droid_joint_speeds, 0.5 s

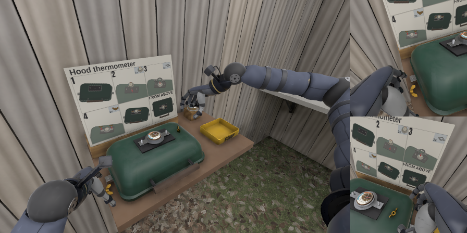R joints 118 71 -110 107 91 -50 54, 566 -286 151, 6 45 -89, 99 -13 0, 44, tips 15 7 119, 15 87 120, 6 44 74, -10 40 66, -22 39 60. L joints 46 34 -41 113 44 -77 57, 556 82 26, 0 -41 -91, -100 7 -3, 71, tips 15 12 123, 15 -104 124, 6 -44 74, -10 -40 66, -21 -39 60. Torso joints 620. Camera 181 141 486, 62 -58 -53, -67 -74 2

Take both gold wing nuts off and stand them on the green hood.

[0.00, 0.00, 0.00, 0.00, 0.00, 0.00, 0.00, 0.55, 0.000, 0.000, 0.000, 0.000, 0.000, 0.000, 0.000, 0.000, 0.000, 0.000, 0.000, 0.000, 0.000, 0.000, 0.000, 0.06, 0.09, 0.02, -0.18, 0.46, 0.29, -0.74, 0.53, 0.000, -0.037, 0.003, -0.001, 0.035, 0.003, 0.000, 0.000, 0.000, 0.000, 0.000, 0.000, 0.000, 0.000, 0.000, 0.000]
